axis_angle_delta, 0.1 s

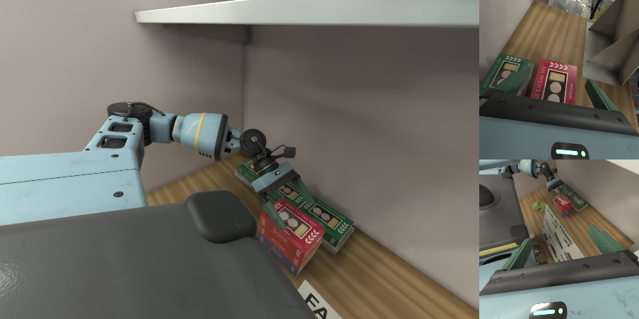R 247 -234 490, 22 78 -58, 96 -26 1, 110. L 408 261 170, 14 -80 -58, -98 -18 1, 110. Base. Head 59 37. Camera 131 75 561, 41 69 -60, 86 -51 0

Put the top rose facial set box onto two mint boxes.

right position: 0.0 0.0 0.0
left position: 0.0 0.0 -1.2
